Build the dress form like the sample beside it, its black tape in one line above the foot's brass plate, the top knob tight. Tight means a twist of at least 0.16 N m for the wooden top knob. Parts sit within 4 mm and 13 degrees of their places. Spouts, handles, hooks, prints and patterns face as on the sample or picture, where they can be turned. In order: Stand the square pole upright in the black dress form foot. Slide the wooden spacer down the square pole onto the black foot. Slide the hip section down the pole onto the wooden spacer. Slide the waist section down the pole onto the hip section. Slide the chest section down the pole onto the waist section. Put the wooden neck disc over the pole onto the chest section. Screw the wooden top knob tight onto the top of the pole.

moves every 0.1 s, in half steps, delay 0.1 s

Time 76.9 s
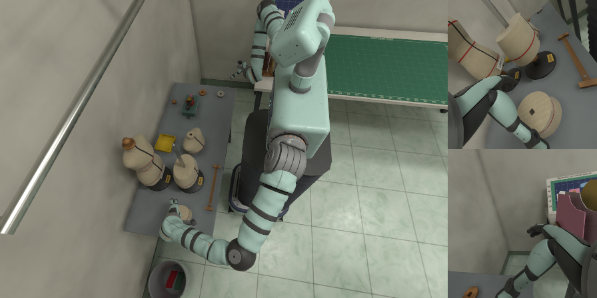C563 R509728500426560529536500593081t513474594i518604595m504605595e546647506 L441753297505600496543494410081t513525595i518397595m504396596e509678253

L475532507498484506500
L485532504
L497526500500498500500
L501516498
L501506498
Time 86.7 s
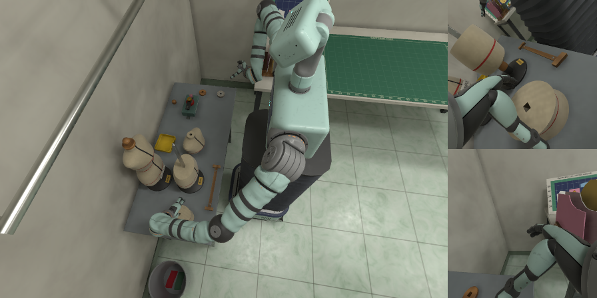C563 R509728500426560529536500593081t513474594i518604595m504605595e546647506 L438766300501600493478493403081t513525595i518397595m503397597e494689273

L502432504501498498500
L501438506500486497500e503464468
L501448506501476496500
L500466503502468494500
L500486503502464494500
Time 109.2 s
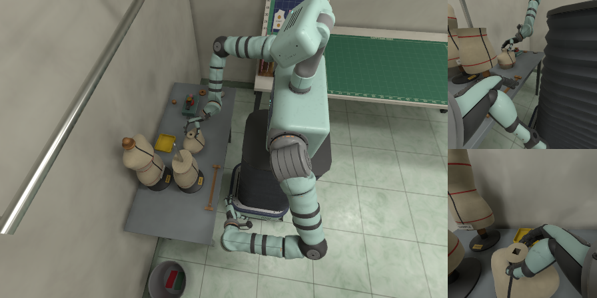C563 R448751403480563425405506531046t513509605i518568605m504569605e494664468 L511751304553574541561500421081t512524595i517398598m503398598e569695261

Rt500504500i500495500m500501500
Ri500497500m500498500
Rt501514498i500491498m500493499 Li500501499
Rt502524495i500484496m500490498
Rt502527494i499482496m500490498 Li500501501
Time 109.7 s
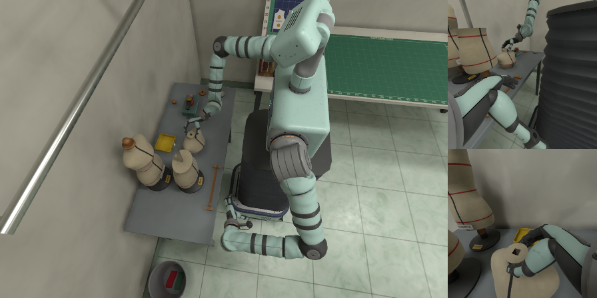C563 R448751403480563425405506531042t512512605i518565605m504567605e494664468 L511751304553574541561500421081t512524595i518398595m503398598e569695261

Rt503528493i499481496m500489498
hold
hold
hold
hold
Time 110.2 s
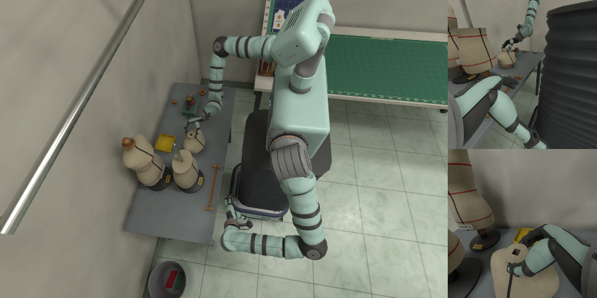C563 R448751403480563425405506531040t513512605i518564605m503566605e494664468 L511751304553574541561500421081t512524595i518398596m503398598e569695261

R500494500
R500488500
R502482501
R502480501
R502480501
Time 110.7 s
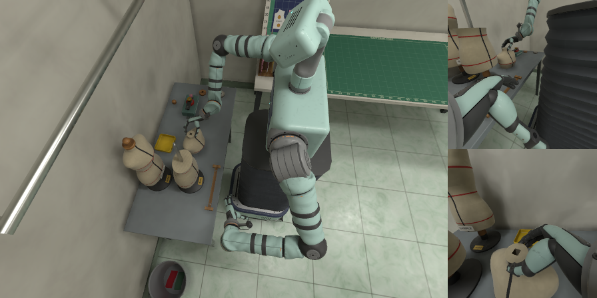C563 R448749403480563425405506531040t513512605i518564605m503566605e494662468 L511751304553574541561500421081t512524595i518398596m503398598e569695261

R502480501
R502484501
hold
hold
hold
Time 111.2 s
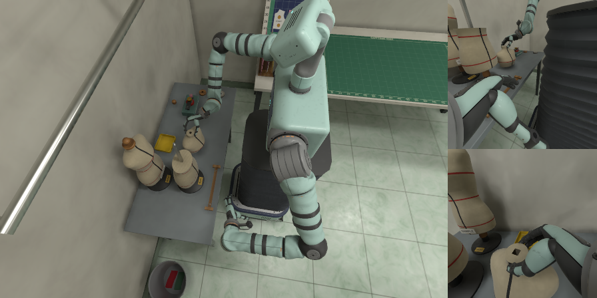C563 R448746403480563425405506531040t513512605i518564605m503566605e494659469 L511751304553574541561500421081t512524595i518398596m503398598e569695261

R504470501
R506442499
R507420493500496500500
R508404489502492501500
R508396486500488503500
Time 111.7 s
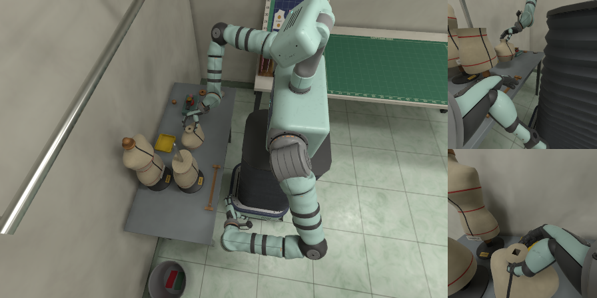C563 R449732402481564425404506529040t513512605i518564605m503566605e493650471 L511751304553574541561500421081t512524595i518398596m503398598e569695261

R506394485499482502500
R502394487500482500500
R497394490500486500500
R493394493500490500500
R489394495500492500500
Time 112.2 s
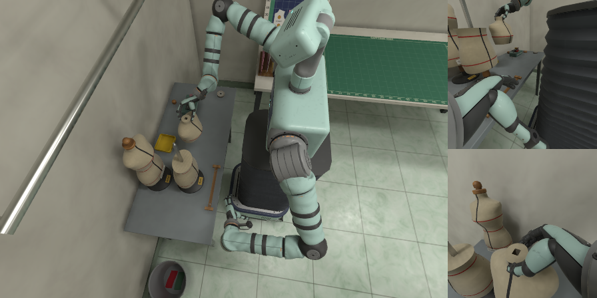C563 R449704398491564424401505516040t513512605i518564605m503566605e496625473 L511751304553574541561500421081t512524595i518398596m503398598e569695261

R486394495500492500500
R486396495499492502500
R485396497499494502500
R485396497500494500500
R485394494500494500500
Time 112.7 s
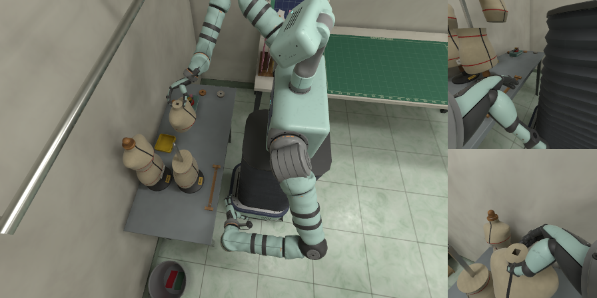C563 R445675397496564423401505510040t513512605i518564605m503566605e506603472 L511751304553574541561500421081t512524595i518398596m503398598e569695261

R483394493
R483396490499496502500t502528492
R485398487
R487408481500498500500
R490424473
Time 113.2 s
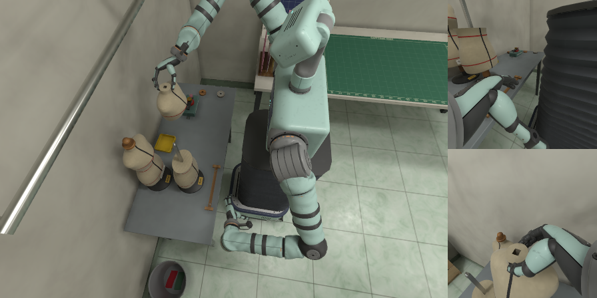C563 R440648393498564423400504506040t512513604i518564605m503567606e515589467 L511751304553574541561500421081t512524595i518398596m503398598e569695261

R495452472
R502480477
R505494486
R505496493
hold
